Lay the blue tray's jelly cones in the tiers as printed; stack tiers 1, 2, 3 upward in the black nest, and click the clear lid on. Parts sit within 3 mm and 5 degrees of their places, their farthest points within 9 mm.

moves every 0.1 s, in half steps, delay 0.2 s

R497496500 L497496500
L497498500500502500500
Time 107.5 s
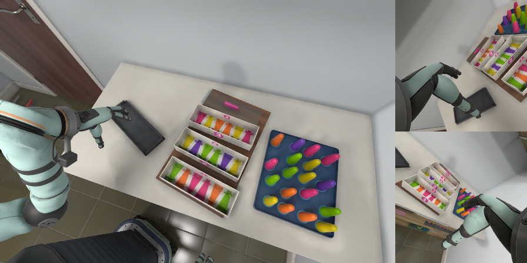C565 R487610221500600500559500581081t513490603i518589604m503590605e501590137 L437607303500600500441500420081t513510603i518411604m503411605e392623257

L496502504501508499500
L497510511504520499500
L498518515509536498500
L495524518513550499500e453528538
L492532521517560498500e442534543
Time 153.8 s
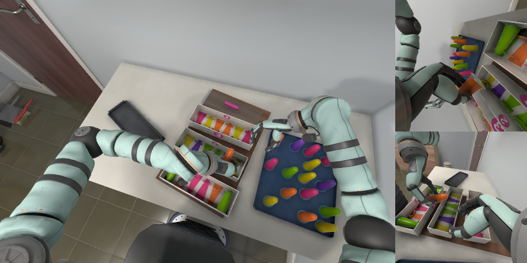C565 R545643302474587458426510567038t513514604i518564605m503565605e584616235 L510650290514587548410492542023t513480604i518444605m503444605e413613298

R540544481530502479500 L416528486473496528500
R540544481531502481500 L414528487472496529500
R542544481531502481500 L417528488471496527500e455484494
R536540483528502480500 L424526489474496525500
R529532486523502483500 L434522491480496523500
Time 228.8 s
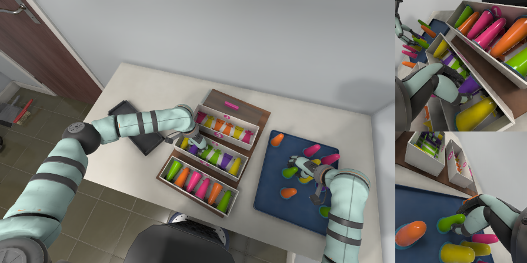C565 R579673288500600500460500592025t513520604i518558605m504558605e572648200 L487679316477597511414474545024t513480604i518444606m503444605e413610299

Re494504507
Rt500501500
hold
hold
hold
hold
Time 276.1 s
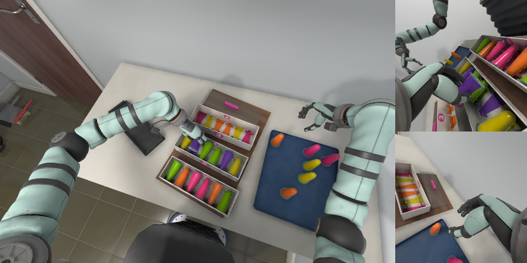C565 R578637320470595490492508599038t513513605i517564605m503564605e573625239 L492656314515599499416513552016t513474603i517446604m503445604e403614295

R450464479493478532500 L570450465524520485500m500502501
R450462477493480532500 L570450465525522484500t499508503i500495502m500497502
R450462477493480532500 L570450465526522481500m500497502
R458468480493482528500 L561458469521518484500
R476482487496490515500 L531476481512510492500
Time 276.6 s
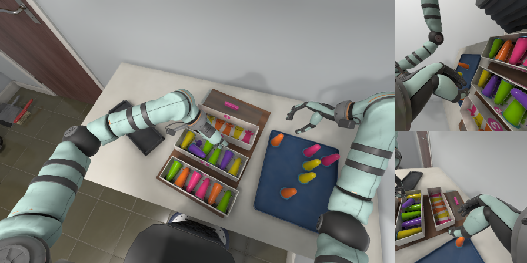C565 R564627314447582476471509595038t513513605i517564605m503564605e573622241 L512642306531594517430511571015t513473604i517447605m503445605e414613298

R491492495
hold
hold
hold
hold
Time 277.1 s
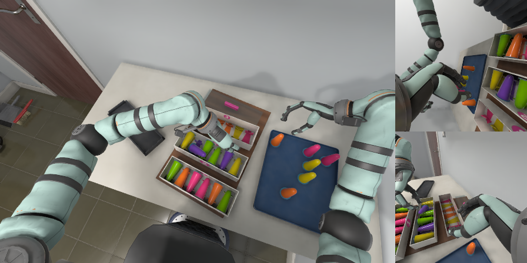C565 R561625312443578473466508594038t513513605i517564605m503564605e574621241 L516639304535591520434509574019t513476604i517445605m503445606e417612298

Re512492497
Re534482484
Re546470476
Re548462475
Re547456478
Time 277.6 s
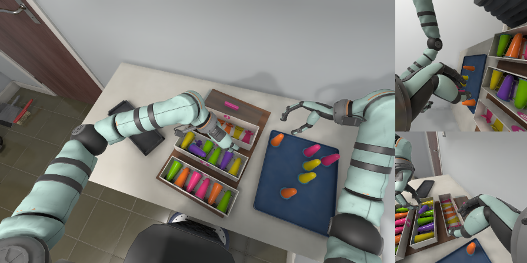C565 R561625312443578472466508594038t513513605i517564605m503564605e580618237 L516639304535591520434509574019t513476605i517445605m503445606e417612298

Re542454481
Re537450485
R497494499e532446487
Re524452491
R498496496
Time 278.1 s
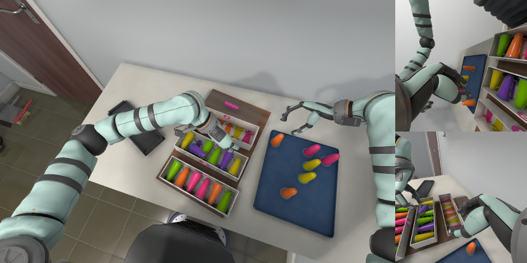C565 R561625312443578472466508594038t513514605i517564605m503564605e592605232 L516639304535592520434509574019t513476605i517445605m503445606e417612298

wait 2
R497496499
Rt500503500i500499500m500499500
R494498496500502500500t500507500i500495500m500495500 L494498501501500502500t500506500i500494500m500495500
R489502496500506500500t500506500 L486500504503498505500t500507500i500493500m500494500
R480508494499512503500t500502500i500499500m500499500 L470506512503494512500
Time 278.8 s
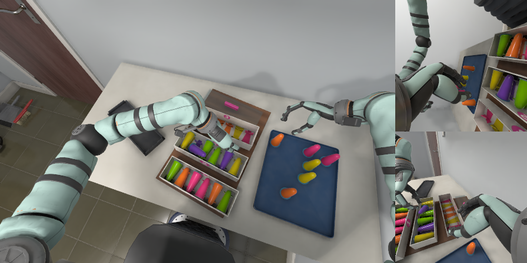C565 R561625312443577473466508594037t513515605i517564605m503564605e594602230 L516639304535592520434509574019t513476605i517445605m503444606e417612299

R469516490496520506500t500506498i500496499m500498499 L455510521502490519500
R460522486495526509500t500501500i500499500m500499500 L441514530503486525500
R453526484495532509500t500505499i500496499m500498499 L431518537505484531500
R449528484495534509500t500507498i500495499m500497499 L426520539506484532500
R449528484495534509500t500498500i501500500m500499500 L424522540506482532500
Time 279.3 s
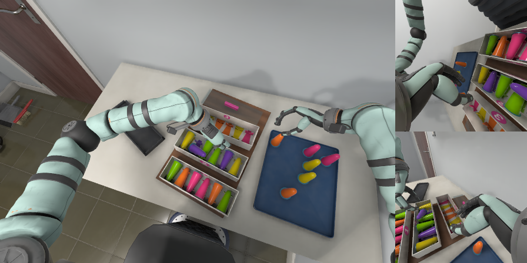C565 R554629310435574481483510598025t513521604i517559605m503560605e596607223 L504643310517595525427495568032t512483604i517438605m503439606e410606300

R449528484495534509500i500502501 L424522540507482534500
R449530484495534509500i500503501 L424522540505484535500
R449530484494534511500 L426522539505484535500
R447530485494534511500 L426522541507482534500
R446530483495534509500 L428520540506482532500
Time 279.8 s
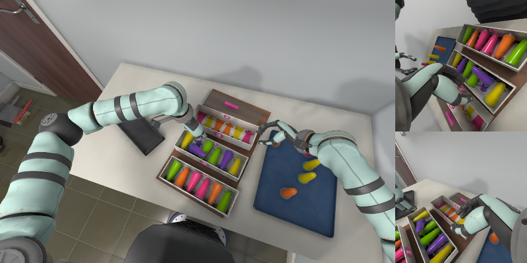C565 R539638307426568501514514598026t513520604i518558605m503558605e598612215 L482650322482594530423468555032t512483604i517438605m503439606e404599301

R446528483495536509500 L431520537505484531500
R447528485495536509500 L441516530506488526500
R447530485495536509500 L457510522504490518500
R448530483493534510500 L475506512503494512500
R448528483493534510500 L488502503
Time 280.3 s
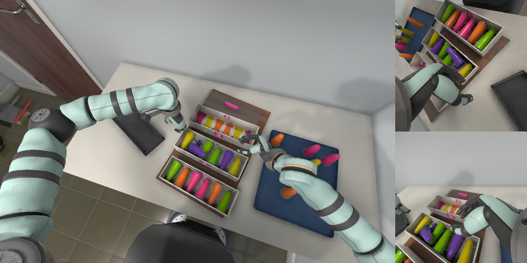C565 R525647304424561522543522587026t513520604i518558605m503559605e590626214 L463656332453583530428445542032t512483604i517438605m503439606e403595302

R447528485495536509500 L496500500501500502500
R447530485495536509500
R447530485495534509500
R450530488497530508500
R457530494496524506500
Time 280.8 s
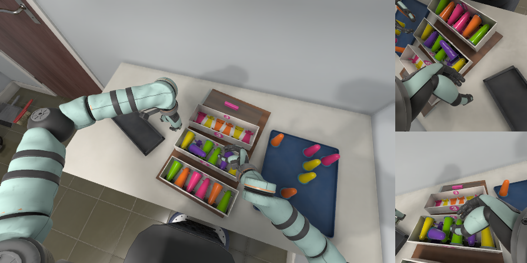C565 R510655301430556544567531567026t513520604i518558605m503558605e571646212 L461657333450581530430441540032t512483604i517438605m503439606e403595302

R465530501497516504500e433532489
R474530506499508503500e448524489
R482526508
R490520507
R493510503
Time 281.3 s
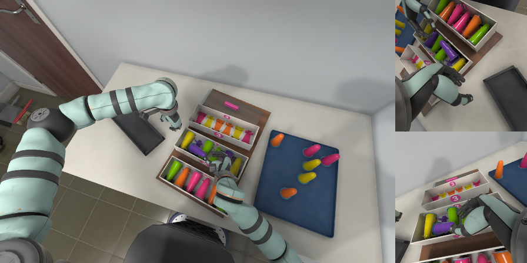C565 R501664301435554553575536555026t513520604i518558605m503558605e555654209 L461657333450581530430441540032t512483604i517438605m503439606e403595302

R496504502
hold
hold
hold
hold
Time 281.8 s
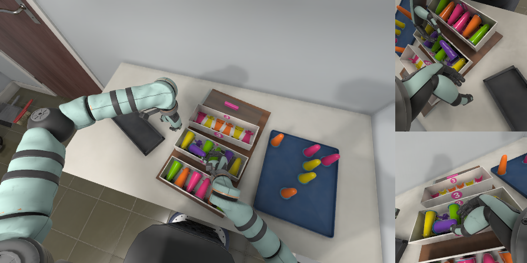C565 R499667303435554553575536555026t513520604i518558605m503558605e555654210 L461657333450581530430441540032t512483604i517438605m503439606e403595302

hold
R503498496 L502496499
hold
L501496497
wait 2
R498498501499500498500
R496500502
R493504503496500497500
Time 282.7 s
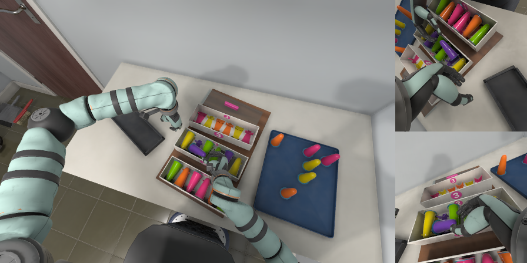C565 R499667303435555553576536555026t513520604i518558605m503558605e555654210 L461656333450581530430441540032t512483604i517438605m503439606e403595302

R488508508496498495500
R486510509
R486512509499498498500
R487510510
R486508509499500498500
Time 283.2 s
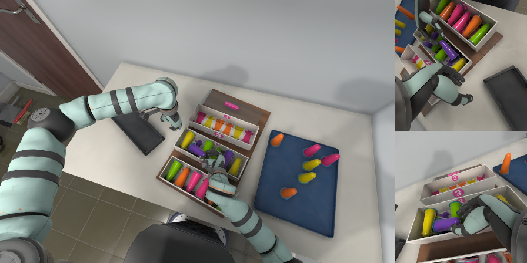C565 R496670305436558551576535555026t513520604i518558605m503558605e552654213 L461656334450581530430441540032t512483604i517438605m503439606e403595302

R489506505
R495504503
hold
R499498498
hold
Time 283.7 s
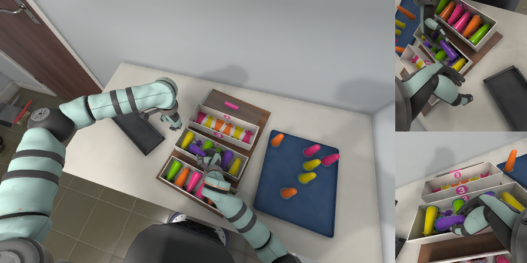C565 R494673307437558551576535555026t513520604i518558605m503558605e550654215 L461656333450581530430441540032t512483604i517438605m503439606e403595302

Rm500501501
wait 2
R497500499t500504500i500495500m500496500
Rm500495500e504496509
R498500501t500504500i500495500
Rt500501500i500495500
Rt500499500i500494500m500502500
Rt500503499i500498499m500500501
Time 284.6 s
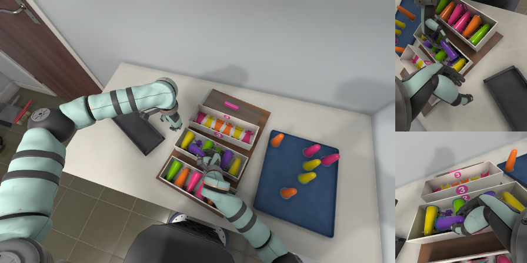C565 R494673307437558551576535555019t513522604i518554606m503554605e550653216 L461656333450581530430441540032t512483604i517438605m503439606e403595302

Rt500509498i500497498m500498499
Rt501514497i500495498m500497499
Ri500494498m500497499
Ri499493498m500496499
R499498498t501511497i499492498
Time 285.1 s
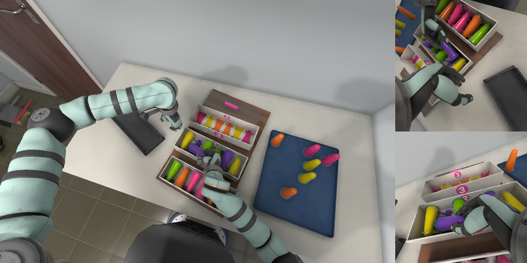C565 R494673307437558551576535555017t513524604i518553605m503553605e550653216 L461656333450581530430441540032t512483604i517438605m503439606e403595302

hold
hold
hold
Ri500494498
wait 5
R499496498
R501494497
R501490497
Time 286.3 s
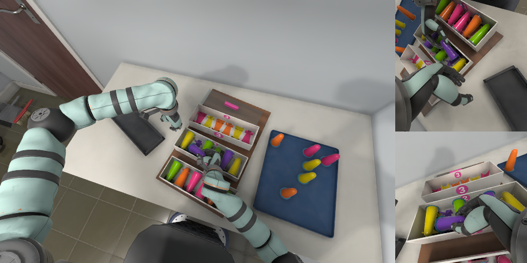C565 R494673307437558551576535555017t513524604i518552605m503553605e550653216 L461656333450581530430441540032t512483604i517438605m503439606e403595302

R503484496
R504476494
R506470493
R504458494
R504446494e499494512
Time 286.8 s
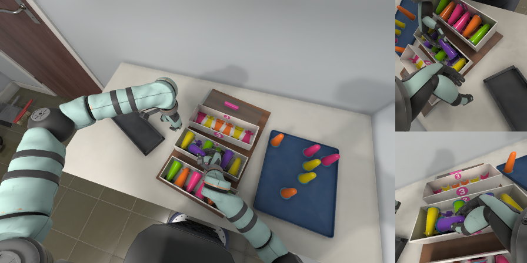C565 R494669307437558551576535555017t513524604i518552605m503554605e550654215 L461656334450581530430441540032t512483604i517438605m503439606e403595302

R505436496
R506430495500498500500
R513438494500494496500
R522448494500490491500e517488518
R535464495500484487500e541482516
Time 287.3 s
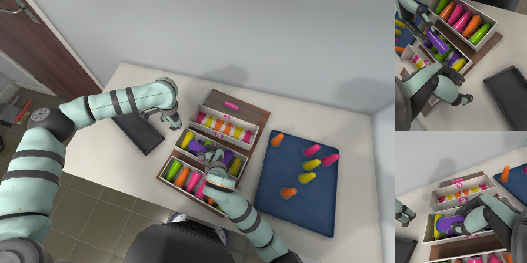C565 R496654305436559550576534556017t513524604i518552605m503554605e548652218 L461657334450581530430441540032t512483604i517438605m503439606e403595302

R545480492500478482500e557478509
R553490491499474478500
R556494492500472476500
R556494492500472476500
R556496492500472476500
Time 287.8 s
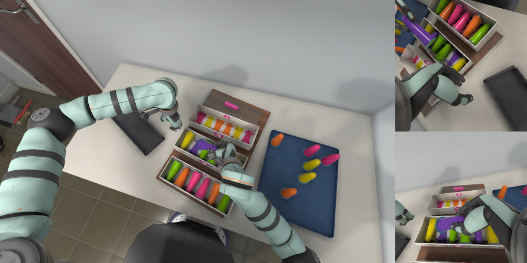C565 R507648304439569537568523570017t513524604i518552605m503554605e563646220 L461656334450581530430441540032t512483604i517438605m503439606e403595302

R556498492501470478500
R553496491501470478500
R553496491500472476500
R556496492500472476500
R556496492498472477500 L501498497
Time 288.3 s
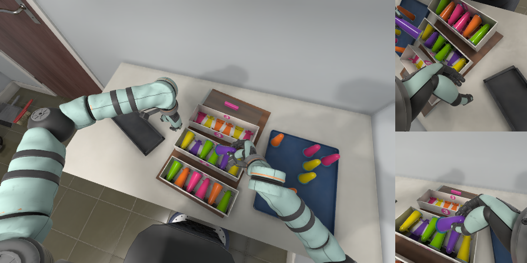C565 R523648301448582522550509586017t513524604i518552605m503554605e580636217 L461656333450581530430441540032t512483604i517438605m503439606e403595302

R553496491498472477500 L505498496
R553496491500472476500 L513500490
R553498491500472476500 L524502485498500501500
R553498491500472476500 L535504479498502501500
R553498491500472476500 L544508475
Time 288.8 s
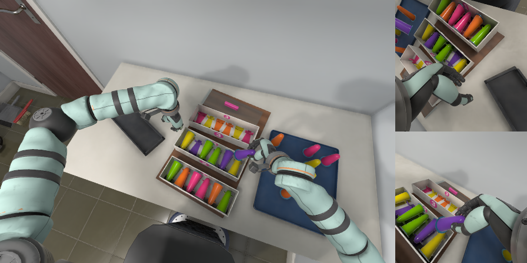C565 R538648299464593509526501597017t513524604i518552605m503554605e591626213 L463657332450581530430441540032t512483604i517438605m503439606e406596302

R552496489500470476500 L549508473498502501500
R552496489500470476500 L547508474498502501500
R551498492500472476500 L538510478
R549502491500474476500 L527510483500502500500
R540516490500478480500 L515512489
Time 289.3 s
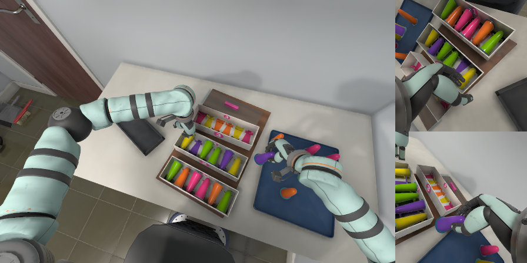C565 R554649296485599502498498600017t513524604i518552605m503554605e598617208 L476660326449581529431441542032t512483604i517438605m503439606e416598303

R532534492500482485500 L506512493
R520548495499488489500 L501512497
R510554498499494494500 L497510499
R502544499 L497506499
R498528496
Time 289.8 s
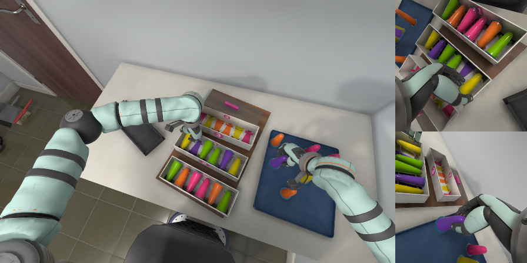C565 R564658295499600500481500598017t513524604i518552605m503554605e598618204 L479664324449581530431441543032t512483604i517438605m503439606e419601302

R498512496
hold
R497498499
L497498499
hold
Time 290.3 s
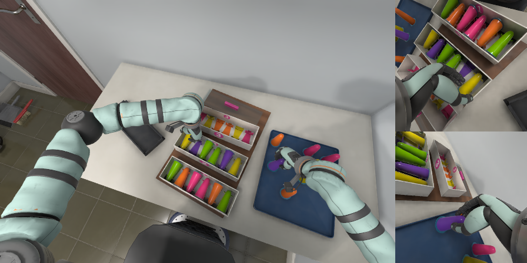C565 R564664295500600500481500598017t513524604i518552605m503554605e597620204 L479665324449581530431441543032t512483604i517438605m503439606e419601302

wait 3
R496494497
L496498497
R497496499
hold
L497496499
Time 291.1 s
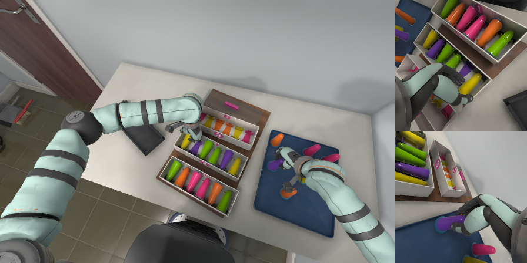C565 R564664295500600500481500598017t513524604i518552605m503554605e597620204 L479665324449581530431441543032t512483604i517438605m503439606e418601302

hold
L501496497499500498500
R497498499501498497500 L507496492497500495500
R497502499 L520496486495500489500
R495504498500500496500 L534494478490500483500
R495508498501500493500 L544492471487500477500
R496510500502500490500 L551494467485500472500
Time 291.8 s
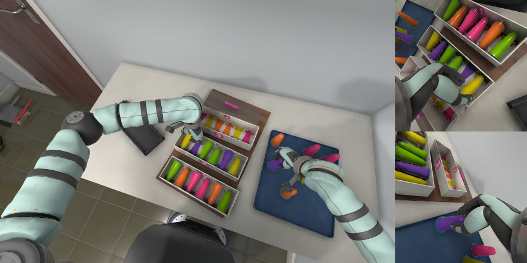C565 R564665295501600500480500598017t513524604i518552605m503554605e597621204 L482665322454585527428447545032t512483604i517438605m503439606e419602302

R496510500502500490500 L556492465483500468500
R496510500502500490500 L560492463481500469500
R497510499502500490500 L561492465481500469500
R497510499501500493500 L558494464483500468500
R496508497500500496500 L558494464483502468500
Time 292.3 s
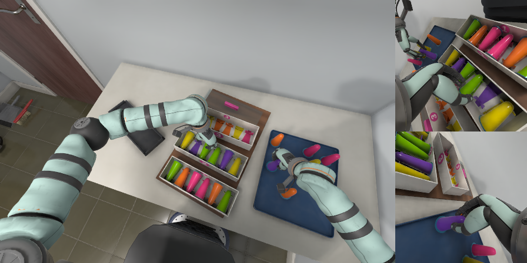C565 R563668295510600502480500598017t513524604i518552605m503554605e595624205 L499664313478597512418475551032t512483604i517438605m503439606e422609300

R496506497 L556496465483502468500
R497506499 L547500469485500474500
R498506501 L534502478489500481500
R497504499 L522506485493500486500
R497502499 L509508491
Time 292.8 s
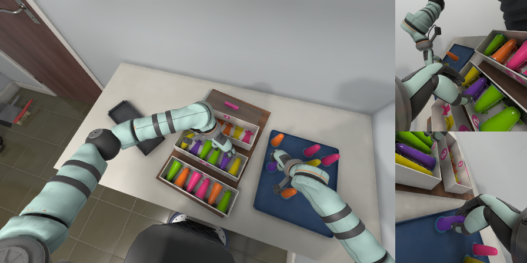C565 R563671295513599502480501598017t513524604i518552605m503554605e594625205 L515663304505600497415506553032t512483604i517438605m503439606e426618295

R497502499 L502506495498500496500
L499504498
hold
hold
R499500498
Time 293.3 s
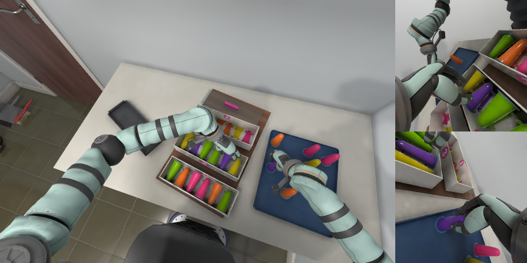C565 R563673295513599502480501598017t513524604i518552605m503554605e593626205 L517666302510599494416512553032t512483604i517438605m503439606e427621294

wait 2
R499500498t501508498i500495499m500497499
R499502498t500503500i500498500m500499500
Rt500499500i500501500m500501500
Rt500499500i500501500m500501500
Rt500498500i500502500m500502500 L499498498
R499500498t500498500i500503500m500503500
Rt500494500i500508500m500507500
R498496496501500497500t500491500i500510500m500508500
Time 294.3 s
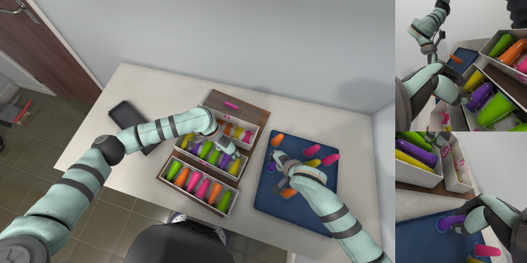C565 R563673295513599502480501598021t513522604i518555606m503556605e593626204 L517666302510599494416512553032t512483604i517438605m503439606e427621294

R496496497t500494500
R497496499500500500500
R497488499
R499476498
R499460498
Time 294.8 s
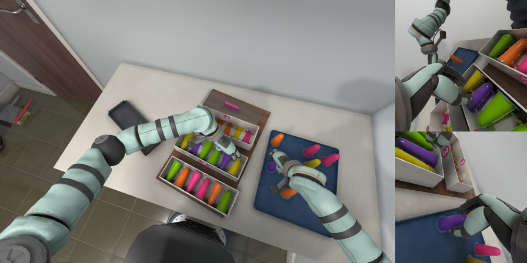C565 R563673295513599502480501598037t513515604i518565606m503564605e593626204 L517666302510599494416512553032t512483604i517438605m503439606e427621294

R497450499
R497452499
R497462499
R498476501
R497488499
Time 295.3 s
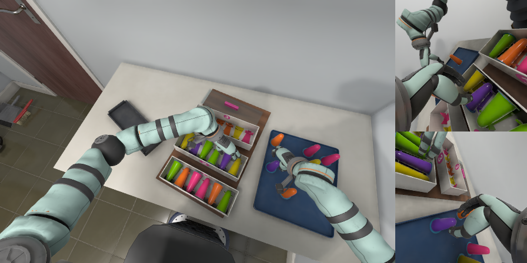C565 R563663295513599502480501598038t513514604i518565606m503564605e596621206 L518666302510599494416512553032t512483604i517438605m503439606e427621294

R499494498
hold
hold
hold
L497500499
L497506499501500502500
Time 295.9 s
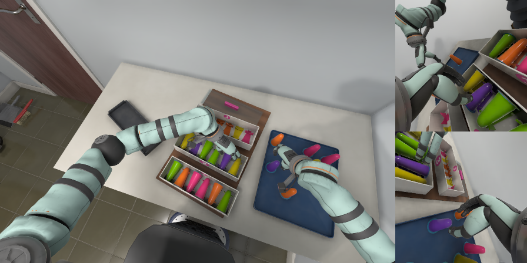C565 R563661295513599502480501598038t513514604i518565606m503564605e597620206 L518666302510599494416512553032t512483604i517438605m503439606e427621294

L497514499502498504500
L496522500504498503500
L497526499
L499526498
L499524498
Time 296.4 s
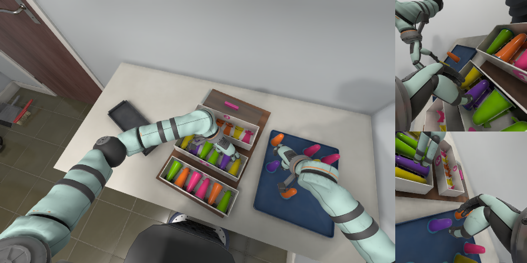C565 R563661295513599502480501598038t513514604i518565606m503564605e597620206 L517671302508600496415509552032t512483604i517438605m503439606e428623293

L499522498
L499518498
L499516498
L499510498
L497504499
